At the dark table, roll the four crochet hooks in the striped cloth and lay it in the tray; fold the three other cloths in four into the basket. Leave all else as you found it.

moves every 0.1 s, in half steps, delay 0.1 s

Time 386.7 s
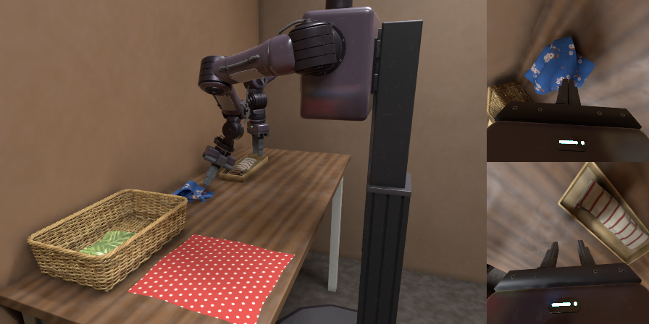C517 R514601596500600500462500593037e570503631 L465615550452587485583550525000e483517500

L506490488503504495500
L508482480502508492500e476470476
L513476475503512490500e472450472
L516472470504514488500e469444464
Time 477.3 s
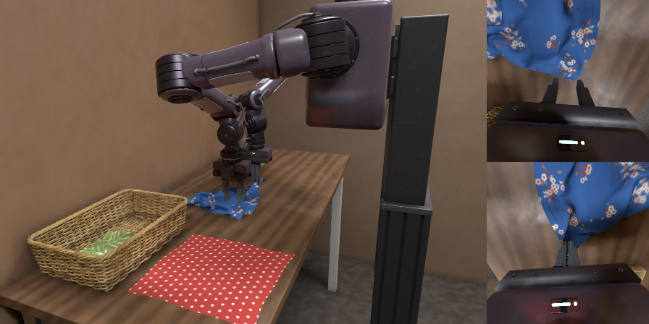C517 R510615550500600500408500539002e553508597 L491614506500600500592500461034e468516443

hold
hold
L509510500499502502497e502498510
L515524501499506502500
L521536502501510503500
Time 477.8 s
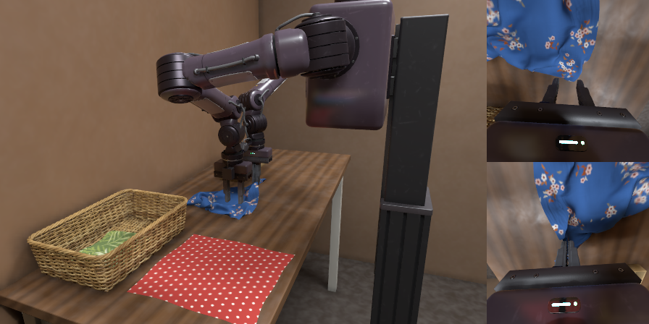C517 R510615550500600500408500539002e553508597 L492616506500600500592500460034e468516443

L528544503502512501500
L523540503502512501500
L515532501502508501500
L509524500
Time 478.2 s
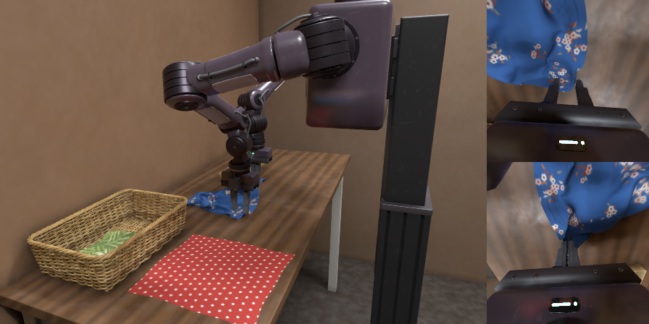C517 R510615550500600500408500539002e553508597 L497624507499600501588501452031e470520447

L504518500
L501514498
L501510498
L501506498
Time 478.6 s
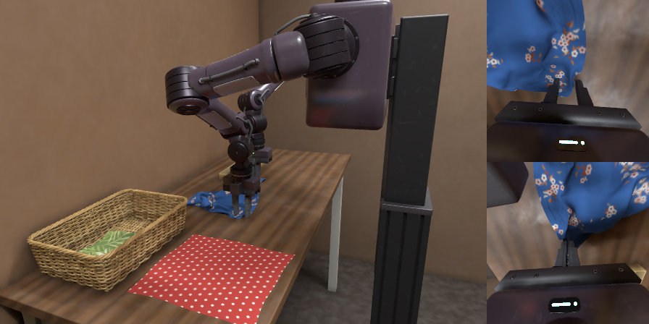C517 R510615550500600500408500539002e553508597 L498628507499600501588502452031e471523448

hold
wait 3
L501504498500500500495
L498504499
hold
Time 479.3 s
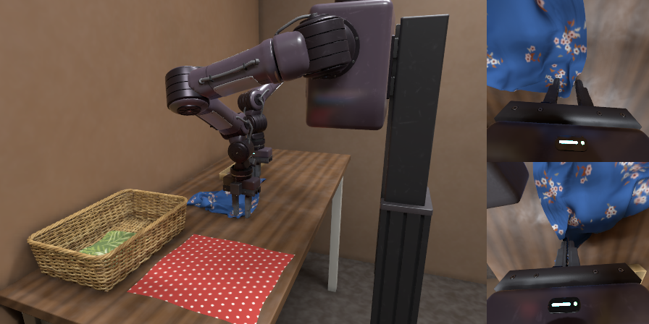C517 R510615550500600500408500539002e553508597 L498628507498600501588502452031e471523448

L497504501
L495504502
L495504502498500499495
L495504502
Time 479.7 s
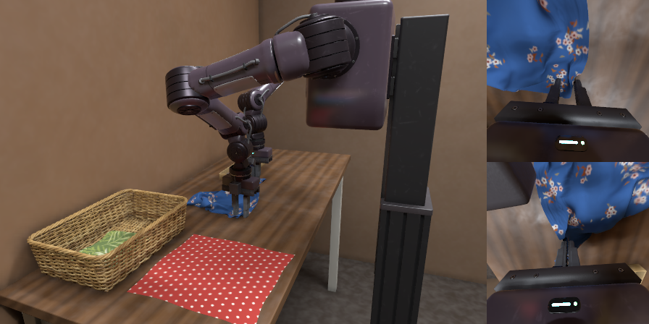C517 R510615550500600500408500539002e553508597 L497627508498600501588502452021e471523448

L496504500500500500495
L496504500
L496504500500500500495
L495504502
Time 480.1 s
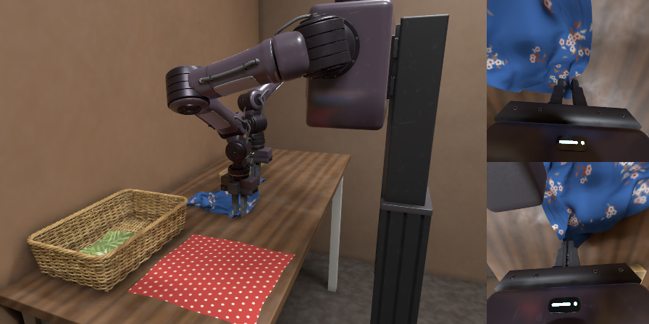C517 R510615550500600500408500539002e553508597 L496627508499600501588501452011e471523448

L496504500500500500497
L496504500
L498504499500500500497
L498504499
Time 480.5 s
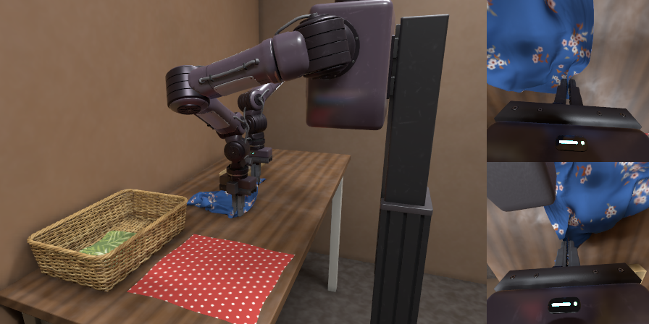C517 R510615550500600500408500539002e553508597 L495627509499600501587501452002e471522448

hold
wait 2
R501496498 L499494497500496500504
R500490500 L495482497500494500500
R500484500 L493464496500490500500e492476494
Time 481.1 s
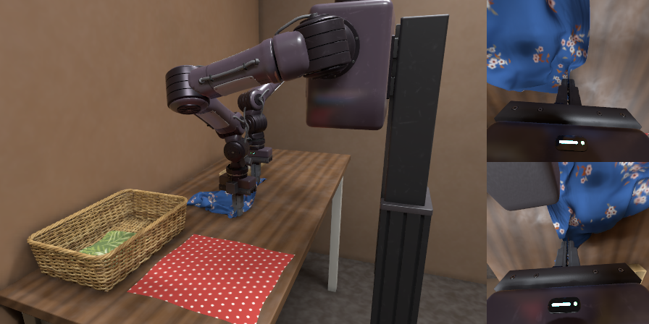C517 R510615550500600500408500539002e553508597 L494626508499600501588501453002e471522448

R498476499 L491450495500488500500
R493468501501500503500 L488440498500490500500
R489462503503500504500 L485438499501492503500
R488456505504500505500 L483438498502496505500
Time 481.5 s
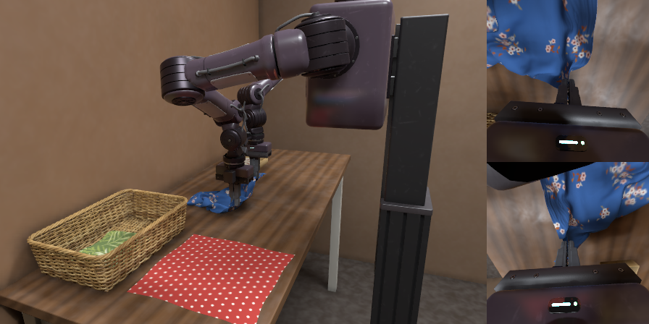C517 R509609550499600500408499539002e554505598 L492616508499600501591501459002e469516446

R484452505503500506500e506472501 L480438499502498505500e493460492
R484452505503500508500e508470502 L479438501503500506500e495438497
R483452507503500508500 L479440501503500508500e495438497
R480452508503500508500e508488502 L479440501503500508500e498444495
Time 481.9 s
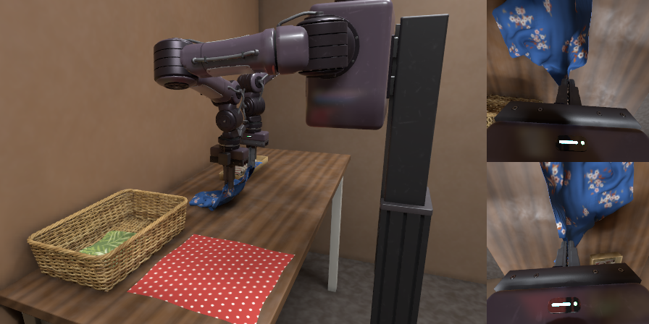C517 R506599552494600502408494539002e556500598 L488602508495600503592506461002e467506443

R478450509505500507500e504478500 L478440504503500508500e502434496
R475448509504500509500e506472501 L472442506504500509500e505442496
R472448510504500509500e507474499 L471444508504500509500e506444497
R469448511504500509500 L469444508504500509500e511440497
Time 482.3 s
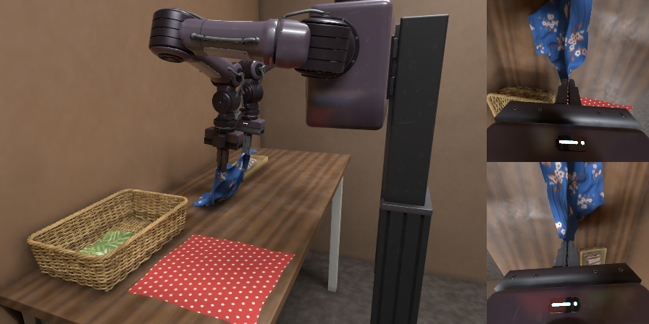C517 R501587554488599505409487538002e558495599 L482589509488599505591513462002e467493442

R469448511504500509500e502468496 L469444508503500511500e510450494
R469446511503500511500e504458493 L469444508503500511500e511454492
R469446511505500512500e505464494 L466444509503500511500e515446497
R468446513506500510500e503476495 L466444509503500511500e516450495
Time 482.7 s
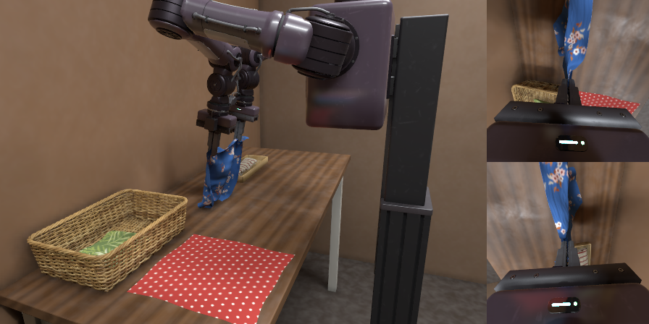C517 R493575557481598508410479538002e559487598 L475576512481598508590521462002e469481441

R463448515505500512500e502470492 L464446513505500512500e511464492
R461450514505500512500e503462490 L461448514505500512500e509474491
R460450515505500512500e503468490 L460448515505500512500e509476496
R460448515505500512500 L460450515507500513500e509478496
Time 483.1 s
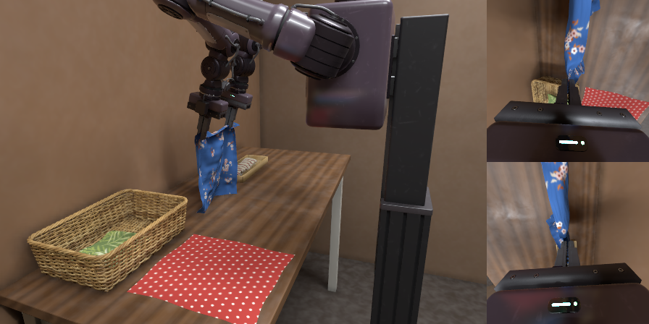C517 R485563560473595512412470537002e560480596 L466563515473596511588530463002e472472439

R460450515504500513500 L460450515506500514500e511476497
R461452514504500513500 L460452515504500513500e520464501
R464456513505500512500 L464456513503500511500e523462503
R474466511504500509500 L474466511504500509500e515476501
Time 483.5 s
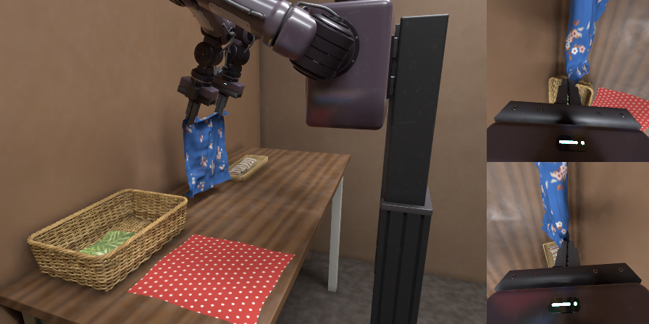C517 R476552564464592515415461536002e560476595 L457552519464592515585539464002e476466439

R484478505503500506500 L484480505
R493490501 L493490501503500504500
R498498499
hold
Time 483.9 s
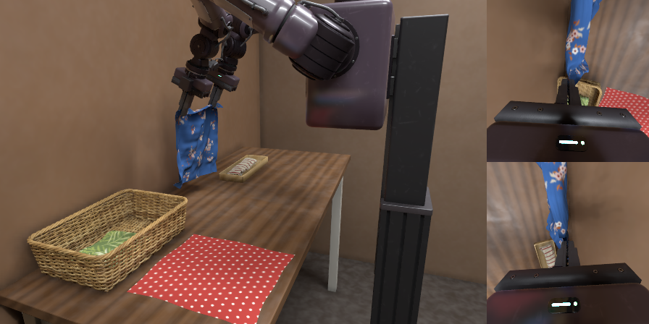C517 R472547566460590517417456535002e560475594 L453547520460590517583544465002e478462438

L503502499
hold
hold
hold
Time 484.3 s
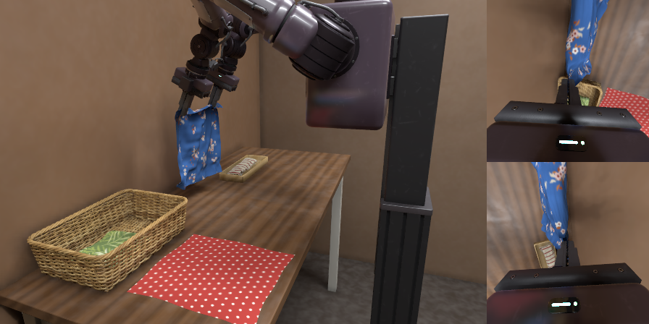C517 R472547566460590517417456535002e560475594 L453547520459590517583544465002e478462438

hold
hold
hold
hold
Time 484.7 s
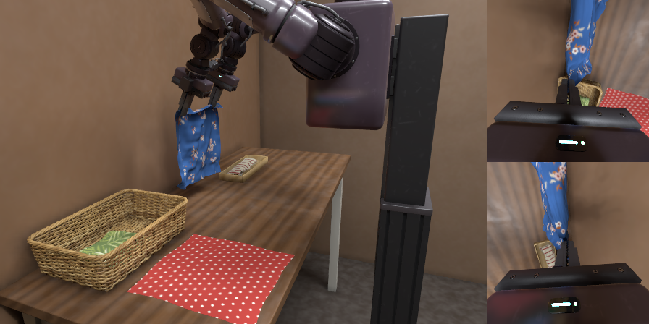C517 R472547566460590517417456535002e560475594 L453547520459590517583544465002e478462438

hold
hold
hold
hold
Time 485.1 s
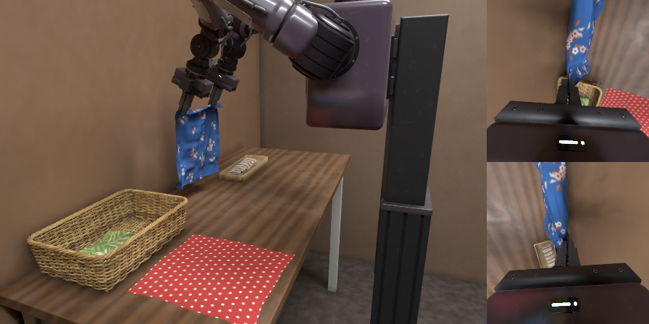C517 R472547566460590517417456535002e560475594 L453547520459590517583544465002e478462438

hold
hold
hold
R503506499 L503506499
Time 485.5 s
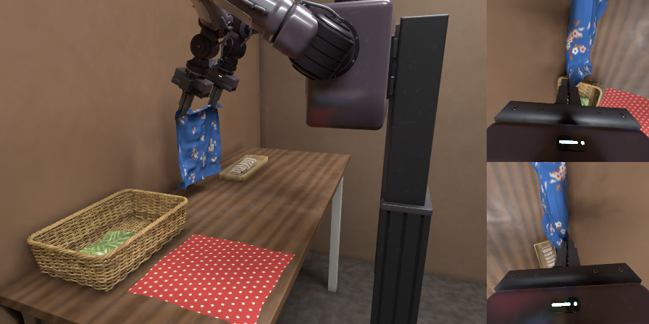C517 R472547566460590517417456535002e560475594 L453547520459590517583544465002e478462438

R503516499 L501514498499500497500
R503528499499500497500 L502526496
R503536499 L502536496499500497500
R505544498499500497500 L505546494499500497500
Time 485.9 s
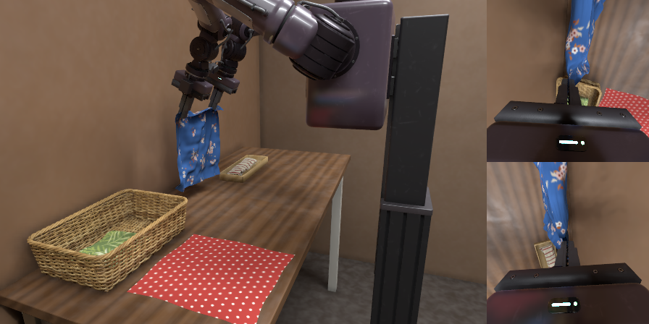C517 R472550566460590517417457535002e559476595 L453549520460590517583543465002e477464439

R513548498499500497500 L508548493499500497500
R519546494497500496500 L516546490497500496500
R525542491498500495500 L524542488498500495500
R534536486498500495500 L533538484498500495500e495510502
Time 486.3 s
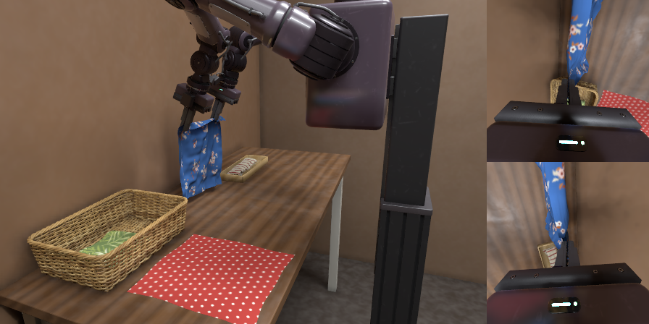C517 R474560566463591516416460536002e558480596 L454559519463592515584540464002e474469440

R541534483497500494500 L538534479497500494500e496506503
R543532482497500494500 L542532479497500494500e495510502
R543530482497500492500 L543532482497500492500e496512500
R543530482497500492500e504506502 L541530481497500492500
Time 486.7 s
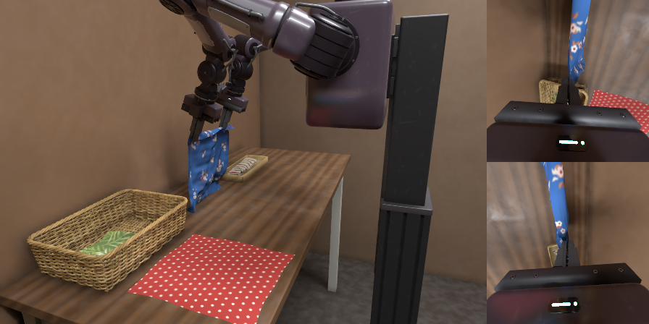C517 R482567563467593514414464536002e560483597 L462567516467594513586535463002e473471441

R543532482497500492500e504502502 L542530479497500492500
R544530480496500491500e503508504 L544530480496500491500
R546528481496500491500e504512505 L546530481496500491500
R546528481497500489500 L547528479497500489500
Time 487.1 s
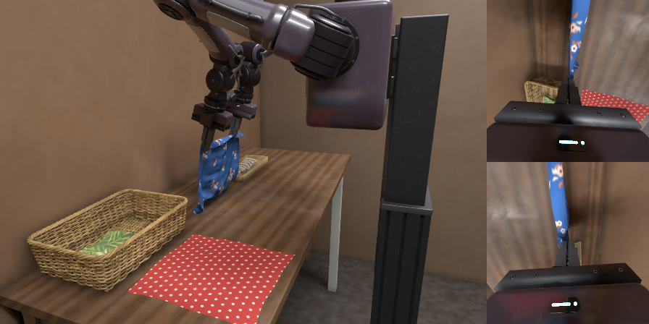C517 R491574559473596511412471537002e561484598 L472574511473596511588529463002e472473441

R547528479495500488500 L547528479497500489500
R547528479495500488500 L547528479495500488500
R546528481497500489500 L546528481495500488500
R546528481497500489500 L546528481495500488500
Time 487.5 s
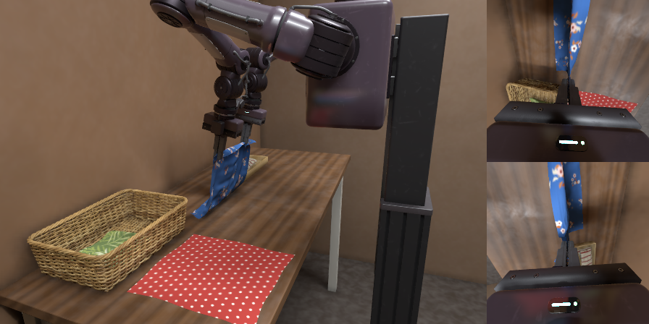C517 R502580554481598508410480538002e562487599 L482580507481598508590520462002e471477442

R547528479495500488500 L547528479495500488500
R547526479493500487500e500504500 L548528477495500488500
R547526479494500486500e496506500 L547526479496500487500
R547526479494500486500e494512499 L547526479494500486500
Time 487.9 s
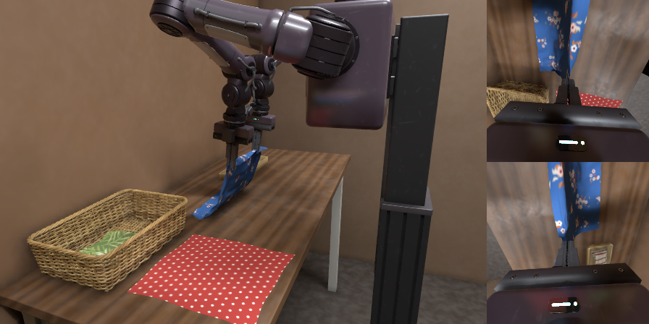C517 R513587550491600504408491539002e562490599 L493587502491600503592509461002e469483443

R547528479495500484500 L547528479493500483500
R549528480493498483500 L549528480493500483500
R550526478493500483500 L547526479493500483500e497520505
R550526478493500483500 L548526477493500483500
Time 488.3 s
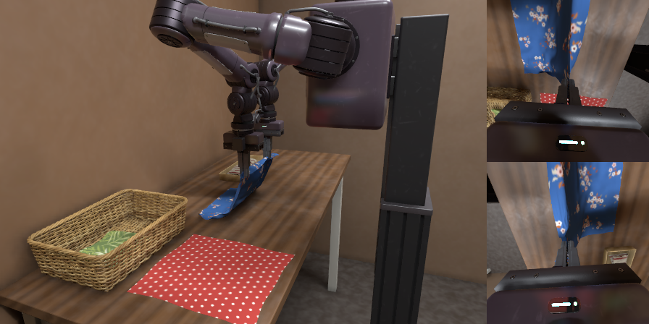C517 R522592546502600499408502538002e560492599 L502592499502600499592498461002e468487444

R547524479493500483500 L549526480493500483500
R541522481492500485500 L543522482494500486500
R535520484495500488500 L535518484495500488500
R526514489496500491500 L527514487496500491500
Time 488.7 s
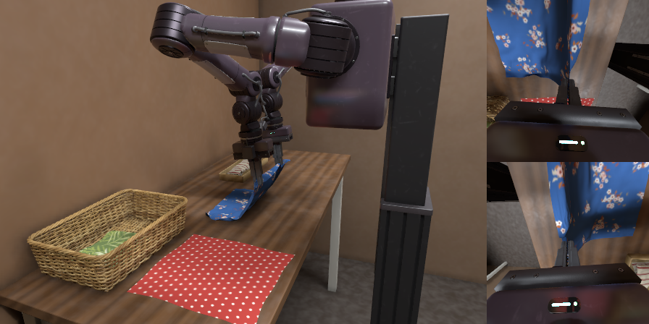C517 R532597542514599494409516538002e559495599 L512597495514599494591484462002e468492445

R515508492498500495500 L518510491498500495500
R509506496499500497500 L509506496499500497500
hold
hold
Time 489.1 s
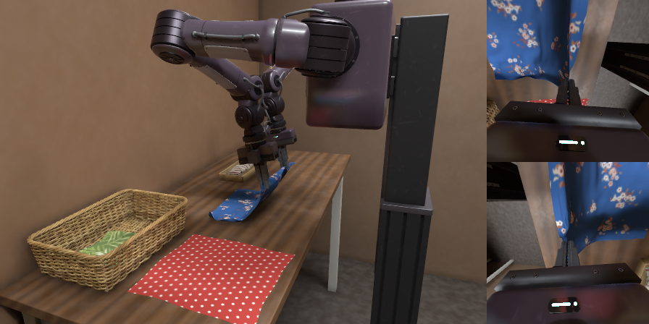C517 R536599540519598492410521538002e559497599 L516599493519598492590479462002e468495445

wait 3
R499500497 L501502498
hold
L502502496
hold
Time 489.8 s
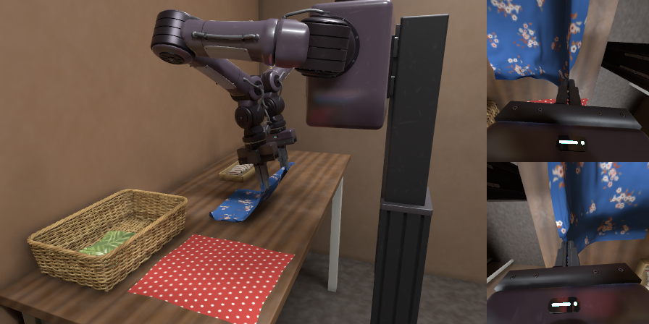C517 R535599540519598492410521538002e559497599 L516599493519598491590479462002e468495445

hold
hold
R496504500 L496504500
R490506502500498500500 L490506502500498500500
R482508504 L485510503500496500500
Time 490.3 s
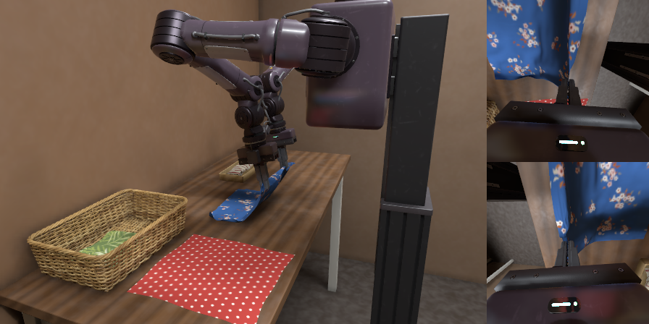C517 R535599540519598492410521538002e558497599 L516599493519598492590479462002e468495445

R474510507500496500500e481494493 L479514505
R466512509500496500500 L473518509500496500500
R460512511500494500500 L468520510500494500500e498500499
R458514512 L466520509
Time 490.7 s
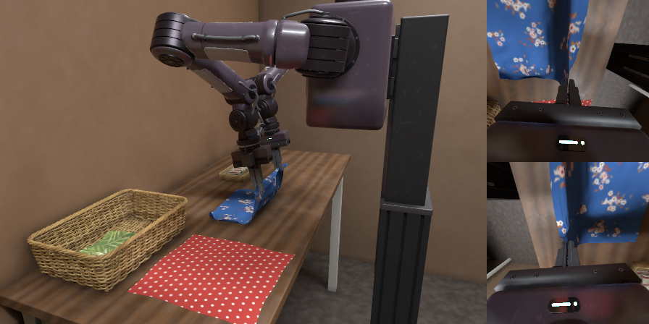C517 R529601542519598492409521535002e554497598 L511602494519598492591479465002e467496444

R458516512500496500500 L466518509500496500500
R460518513 L466518509501496498500
R462518512501500498500 L465520511
R462520512499500497500 L465520511499500497500
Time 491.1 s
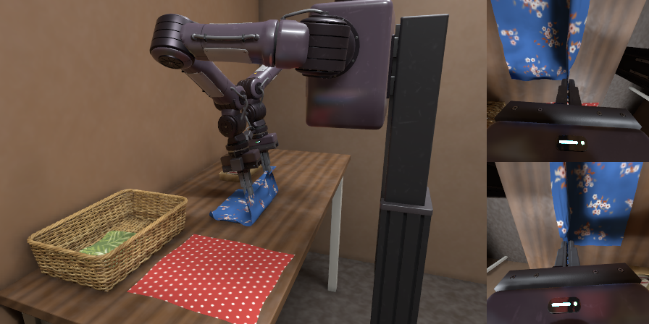C517 R520604545520598493408521532002e549498595 L503606497521598493592478468002e467497444

R462520512 L465520511499500497500
R464524513499500497500 L465522511499500497500
R465526511 L469524511499500497500
R468528510499500497500 L472526510499500497500
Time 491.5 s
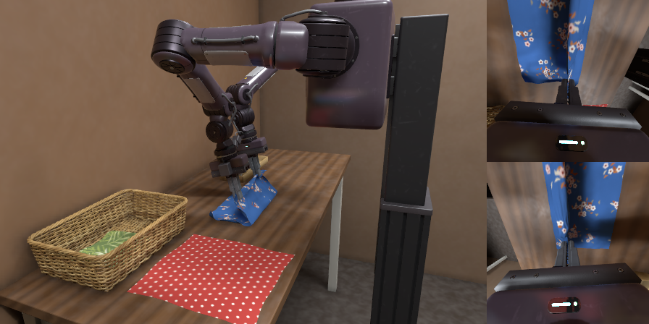C517 R511609548523597492408524532002e543500592 L495610500523597492591476468002e467500446

R472530510499500497500 L473528509499500497500
R475530509499500497500 L477528506499500497500
R479526505499500497500 L481524506
R485518503 L487518504
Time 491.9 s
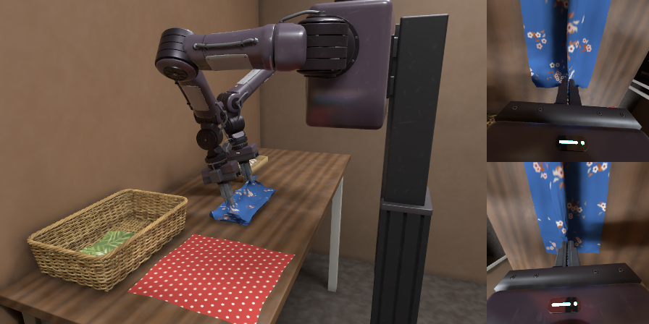C517 R504615551525596491409527532002e538504588 L489616502525596491591473468002e468504449

R493512501 L493512501500500500500
R497506501500500500500
hold
hold
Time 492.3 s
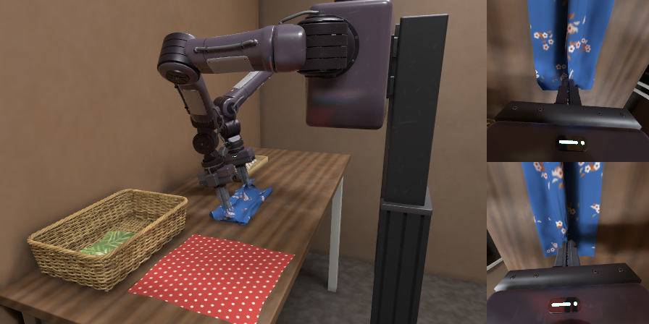C517 R502618552526596491409527532002e535506586 L486619503525596491591473468002e469506450

hold
R498506499 L497506501
R496512500e487504491 L495510502
R492520503e484508487 L492516503
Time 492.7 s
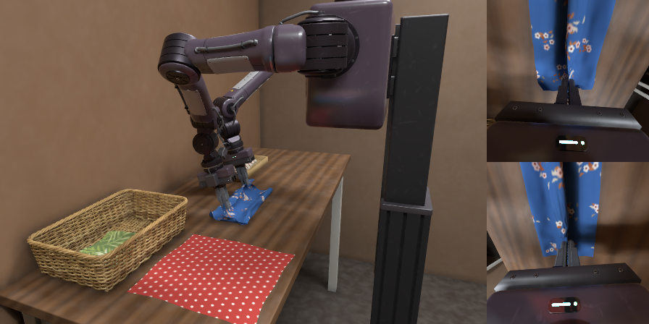C517 R501619552526596491409527532002e535506586 L486619503525596491591473468002e469506450

R489522503e489508487 L490520502
R489522503501500503500e491512491 L490522502501500503500e505506512
R490520502503500506510 L492518503502500505510
R495514502503500511506 L495514502504500509506
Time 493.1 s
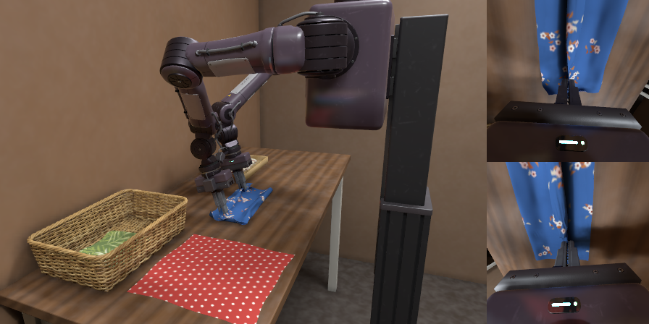C517 R498623553525597491409526532002e533508583 L483623504524597491591474468002e470508452

R497510501504500513515 L497510501505500512514
R500506500504500513500 L500506500506500514500
R503502499506500514522 L503502499505500516522
R505500498506500514500 L504500497505500516500
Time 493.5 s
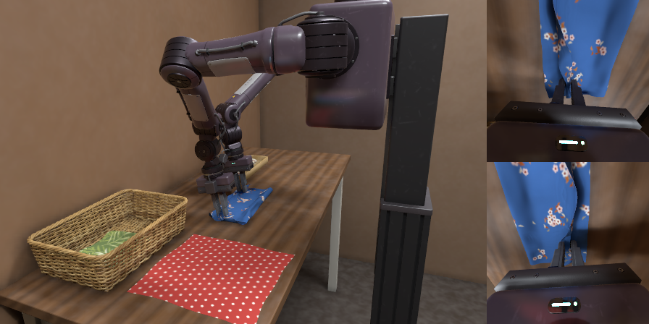C517 R498625553515599495407516533016e535509585 L483625504515599495593484467013e470508452

R506502497504500513520 L506502497504500513522
R508502497504500513500e521508516 L509502496505500512500
R509502496504500513507 L509502496505500512507e497506489
R509502496503500511500 L508502497503500511500e498514487
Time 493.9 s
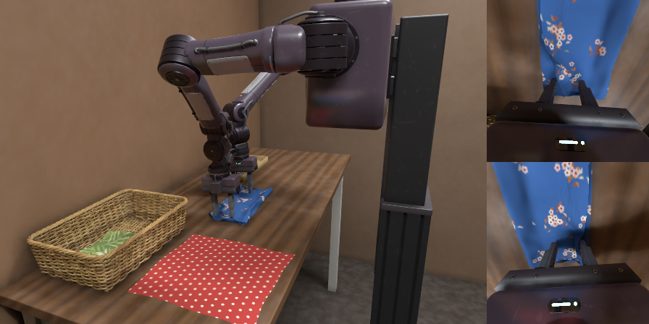C517 R499625553505600499406505533049e540509589 L484625504505600498594495467049e469507450

R506502497503500508500e515506510 L508502497503500508500
hold
hold
hold
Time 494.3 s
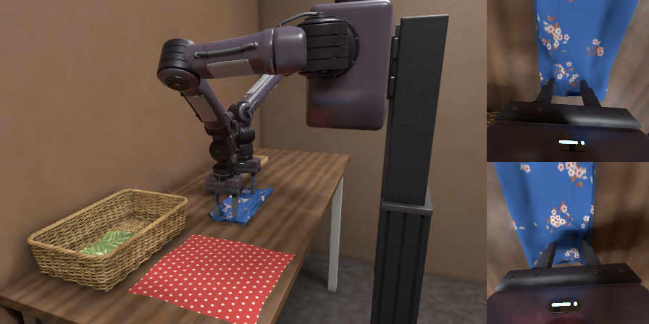C517 R500625552500600500406500533050e543510591 L485625504500600500594500467050e469509449

hold
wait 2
R498502499502500501500 L496504498501500503500
R495504502503500504500 L492506498
R489504503502500505500 L489506499501500503500
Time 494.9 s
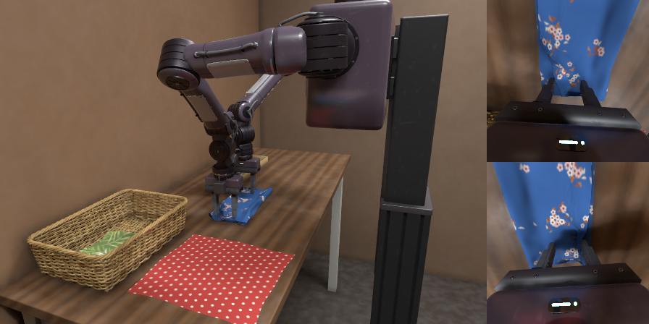C517 R500625552500600500406500533050e543510591 L484625504499600500594501467050e469509449

R484504505 L484504501502500505500e498512490
R481504506501500503500 L480502503e498514490
R479502505 L479502505e499512493
R479502505 L478498507
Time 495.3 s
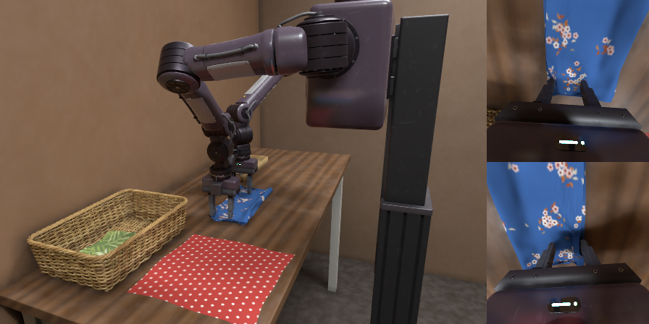C517 R496626554497600501406497533050e542510591 L481626504497600501594503467050e468511447

R478500507 L478498507
R481500506 L478498507
R481500506 L480498508
R481502506 L478500507
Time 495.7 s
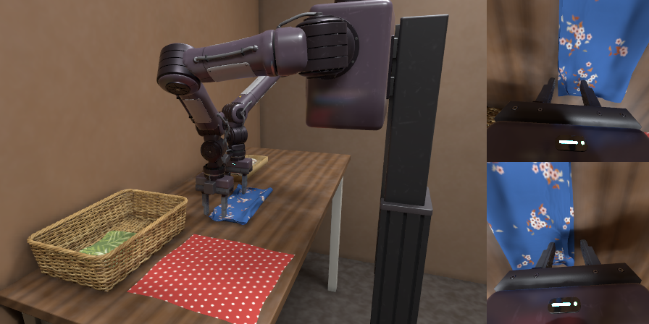C517 R491626555497600501406496533050e540510589 L476626506497600501594503467050e468511447

R478502507 L478502507
R479500505 L478504507
R482500504 L478504507
R483502507 L478504507
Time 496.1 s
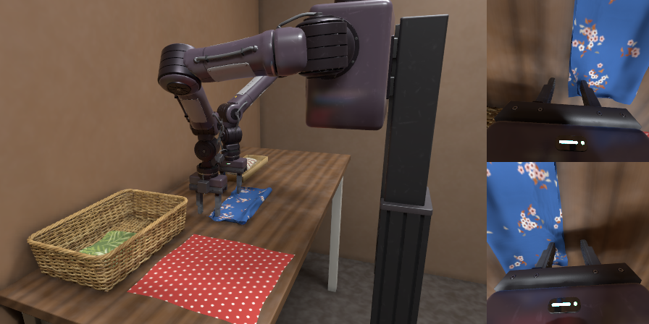C517 R486626557497600501406496533050e538511587 L471626508497600501594503467050e469511448

R484500505 L478502507
R487496504 L481496506
R489490503 L485490503
R495476502501500503500 L492478503501500503500
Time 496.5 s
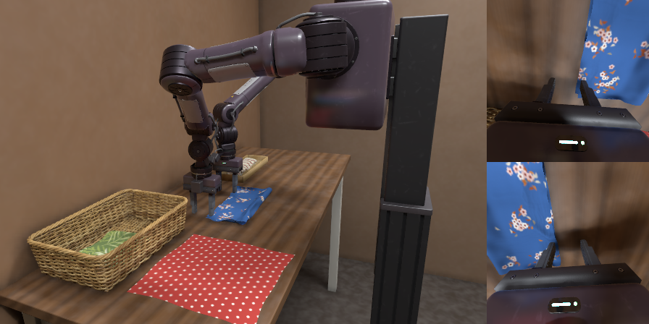C517 R483626558497600501406497533050e536511586 L466626509497600501594503467050e469512449

R501464498 L500466500
R509456496501500503500 L509456496501500503500e494468490
R517452493502500501497 L515452492e494464490
R516458495 L514458494
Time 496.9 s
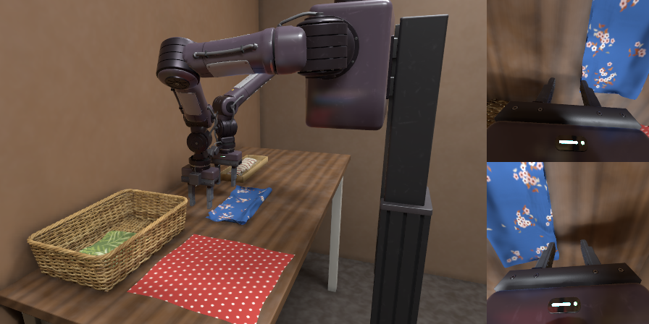C517 R483618558495600502406495533050e538507588 L465618510495600501594505467050e468507448

R512472495500500500497 L511472497
R506488497 L506488497
R503496499
L501500498
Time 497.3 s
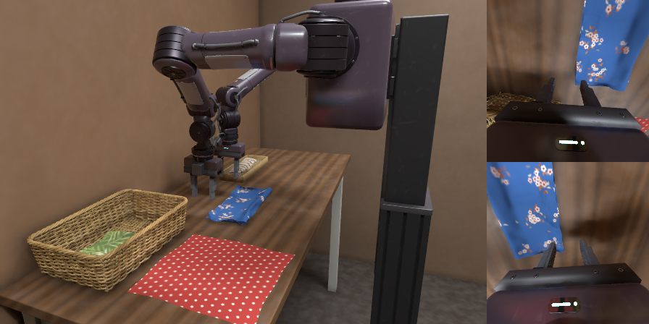C517 R485612557495600502406494533047e541503590 L467612509495600501594505467050e467502446

hold
hold
hold
R505502498500494500500 L505500496
R510500498500488500500 L507496490
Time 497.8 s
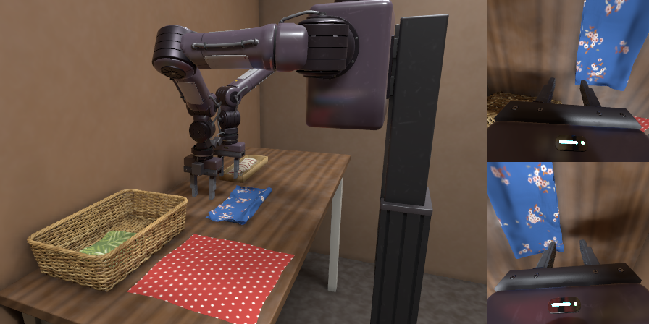C517 R485611557495600502406495533047e541503590 L467611509495600501594505467050e467502445

R513498500501480498500e502486501 L513490484501502498500
R518498500499472497500 L516488477499502497497
R522500498499468497500 L518486473499502497500
R523500499501466498500 L518484473499504497500
